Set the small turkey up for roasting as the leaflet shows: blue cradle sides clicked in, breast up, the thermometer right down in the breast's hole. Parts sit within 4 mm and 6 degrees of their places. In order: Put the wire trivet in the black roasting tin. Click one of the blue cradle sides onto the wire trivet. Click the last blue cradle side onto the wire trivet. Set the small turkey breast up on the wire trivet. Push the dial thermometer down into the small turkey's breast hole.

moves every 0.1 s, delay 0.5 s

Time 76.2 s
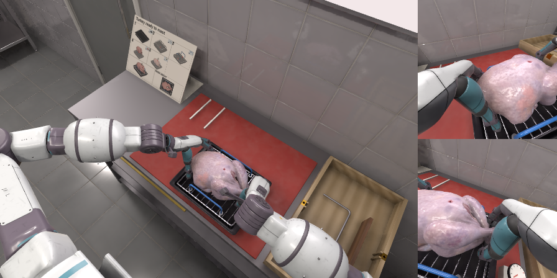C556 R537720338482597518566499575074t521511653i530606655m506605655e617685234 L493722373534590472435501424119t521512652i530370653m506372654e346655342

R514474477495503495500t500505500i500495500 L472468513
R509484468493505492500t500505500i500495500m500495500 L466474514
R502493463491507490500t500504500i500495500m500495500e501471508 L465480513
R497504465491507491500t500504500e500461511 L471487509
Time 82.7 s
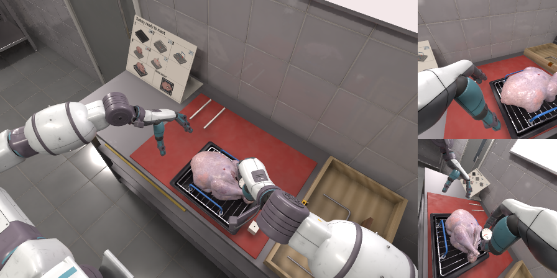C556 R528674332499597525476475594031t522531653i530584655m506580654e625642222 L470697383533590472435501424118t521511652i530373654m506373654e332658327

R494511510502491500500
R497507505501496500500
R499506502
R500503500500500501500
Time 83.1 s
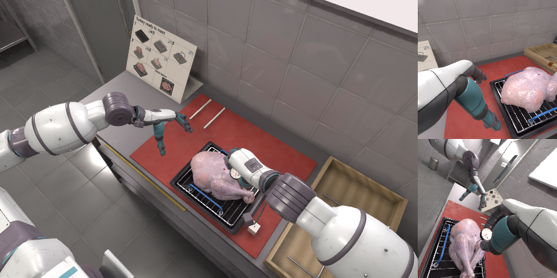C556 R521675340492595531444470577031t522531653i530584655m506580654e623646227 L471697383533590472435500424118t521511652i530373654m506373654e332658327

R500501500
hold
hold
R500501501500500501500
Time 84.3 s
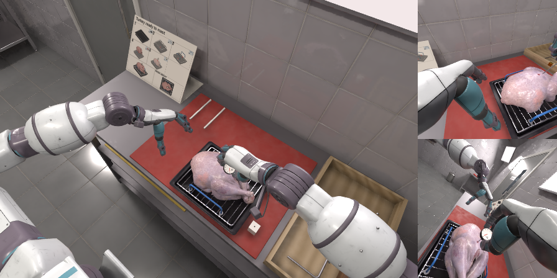C556 R518680345484593533436465569031t522531653i530584655m506580654e623652229 L471697384533590472435500424118t521511652i530373654m506372654e332658327

hold
hold
hold
hold
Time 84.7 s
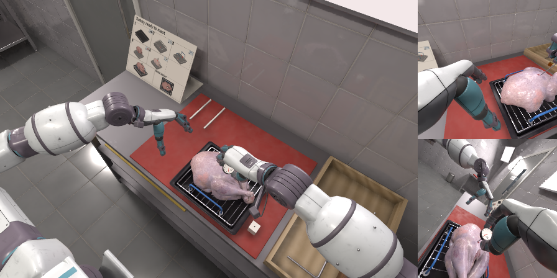C556 R518681346484593533436465569031t522531653i530584655m506580654e623653230 L470697383533590472435501424118t521511652i530373654m506373654e332658327

R500498499
R501496498
R501495498
R501496498
R500497499
hold
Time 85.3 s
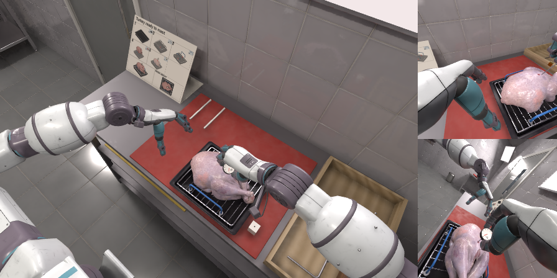C556 R518680345484593532436465569031t522531653i530584655m506580654e623652229 L470697384533590472435500424118t521511652i530373654m506372654e332658327

hold
hold
R500501500501500500500
R500502500503500500500
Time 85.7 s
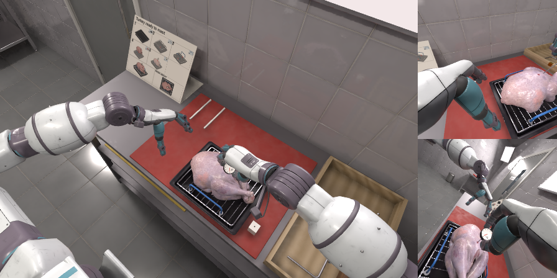C556 R519679345484593533436465569031t522531653i530584655m506580654e623652229 L471697383533590472435500424118t521511652i530373654m506373654e332658327

R500502500504500501500
R500502500504500501500
R500503501503500500500i500487496m500496499
R499504502
R499505503
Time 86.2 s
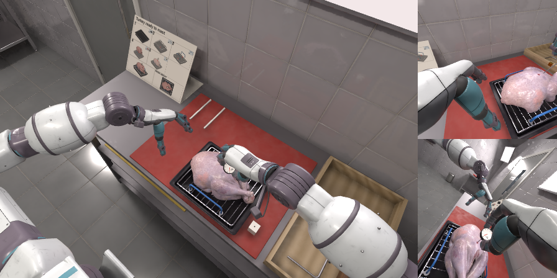C556 R518679345484593533436465569031t522531653i530584655m506580654e623652228 L470697384533590472435500424118t521511652i530373654m506372654e332658327

R499505503
R499505502
R499505502
R499506502
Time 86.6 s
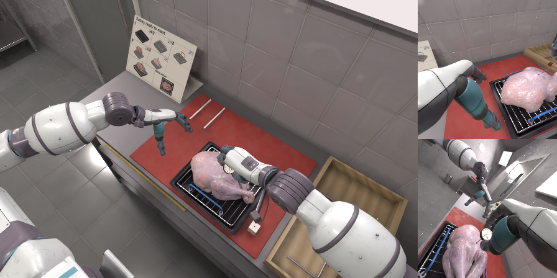C556 R518680345484591538437461567031t522531653i530583655m506580654e624655227 L471697383533590472435500424118t521511652i530373654m506372654e332658327

R499506503
R499505503
R499505502
R499505502
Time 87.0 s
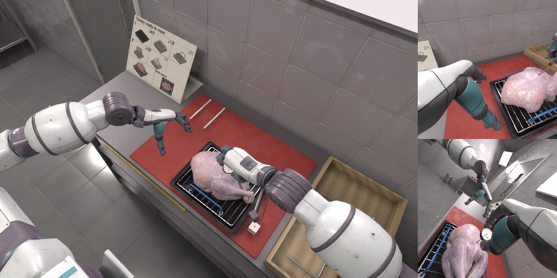C556 R518682346484591538437461567031t522531653i530583654m506580654e623656228 L470697384533590472435500424118t521511652i530373654m506372654e332658327

R499505502
R499505502
R499506502
R499506503
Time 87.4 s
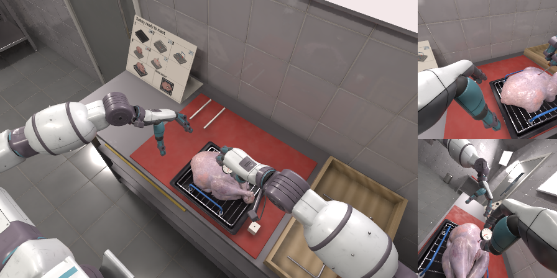C556 R518684347484591538436461567031t522531653i530583654m506580654e623657229 L471697384533590472435500424118t521511652i530373654m506373654e332658327

R499505503e500500501
R499505502
R499505502
R499505503
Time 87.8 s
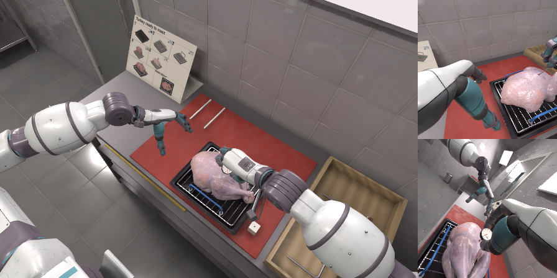C556 R517686348484591538436461567031t522531653i530583654m506580654e623659230 L471697383533590472435500424118t521511652i530373654m506372654e332658327

R499505503
R499504502
hold
hold
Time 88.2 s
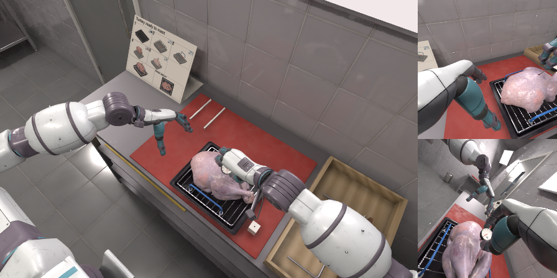C556 R517689349484591538436461567031t522531653i530583654m506580654e622659231 L471697384533590472435500424118t521511652i530373654m506372654e332658327

hold
hold
hold
hold
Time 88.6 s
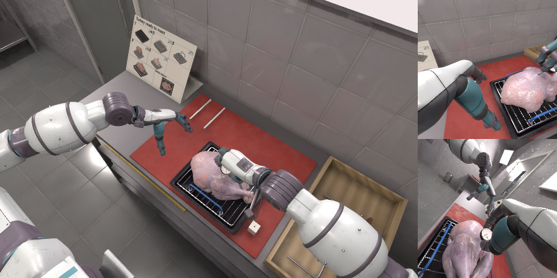C556 R517691350484591538437461567031t522531653i530583654m506580654e622660231 L471697384533590472435500424118t521511652i530373654m506372654e332658327

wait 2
Rt501509498i499494498m500498499
Rt500501500i500499500m500499500
Rt500499500i500501500m500501500
hold
Rt500499500i500501500m500502500
Ri500501500
Rt500496500i500505500m500506500
Rt500492500i500508500m500510500
Rt500491500i500508500m500511500
Rt500495500
Rt500499500
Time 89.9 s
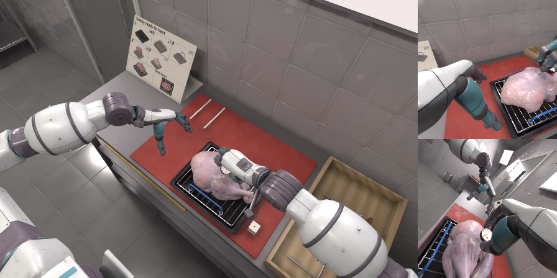C556 R517691350484591538437461567036t521528653i530586655m505582654e622661231 L470697384533590472435500424118t521511652i530373654m506373654e332658327

Rt500501500
R500499499i499500500
R501496498
R502491496
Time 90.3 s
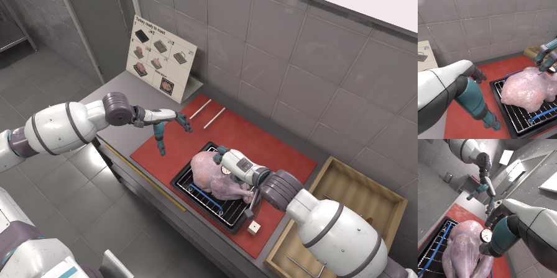C556 R517691350484591538437461567054t521520653i530594655m505594655e622661231 L470697384533590472435500424118t521511652i530373654m506373654e332658327

R503486494
R506481489
R509477482
R512474475
R515472472e509482470
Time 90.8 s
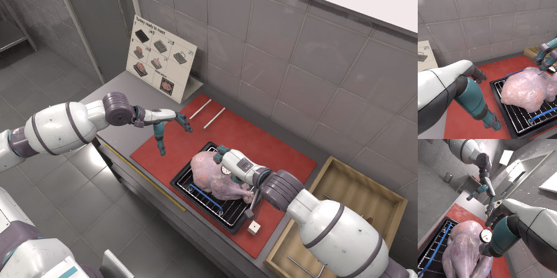C556 R517689349484591538437461567053t521521653i530595655m505595655e622660231 L471697384533590472435500424118t521511652i530373654m506372654e332658327

R516472471
R515472471
R512476476
R509483483
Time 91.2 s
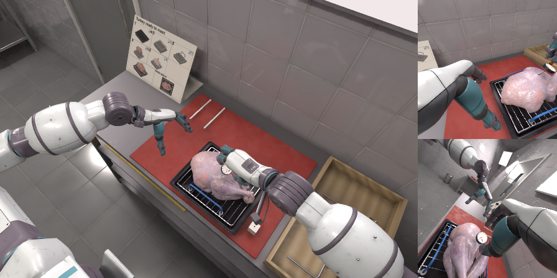C556 R521680342484591538437461567053t521521653i530595655m505595655e625655223 L470697384533590472435500424118t521511652i530373654m506372654e332658327

R505491492
R502498497
R500500500
hold
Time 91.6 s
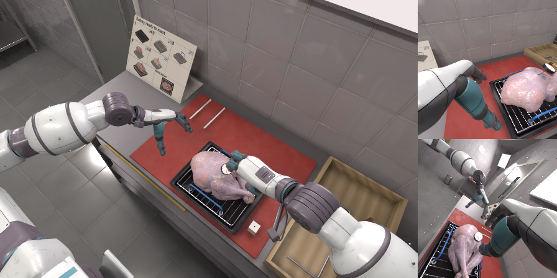C556 R527668330484591539437461567053t521521653i529595655m505595655e628649210 L471697383533590472435501424118t521511652i530373654m506372654e332658327

hold
hold
hold
hold
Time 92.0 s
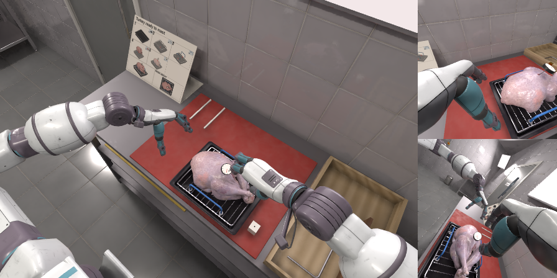C556 R528666328484591538437461567053t521521653i529595655m505595655e629648207 L470697384533590472435500424118t521511652i530373654m506372654e332658327

hold
hold
hold
hold
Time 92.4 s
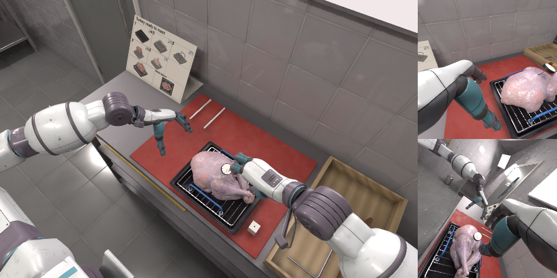C556 R528666328484591538436461567053t521521653i529595655m505595655e629648208 L470697383533590472435500424118t521511652i530373654m506373654e332658327

hold
hold
hold
hold
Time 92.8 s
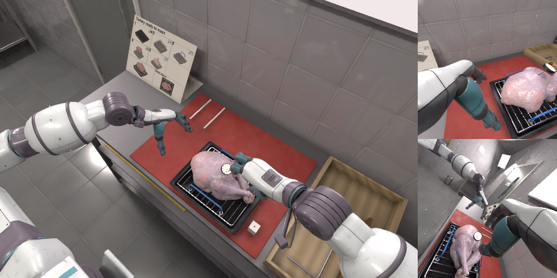C556 R528666328484591538436461567053t521521653i529595655m505595655e629648208 L470697384533590472435500424118t521511652i530373654m506373654e332658327

done
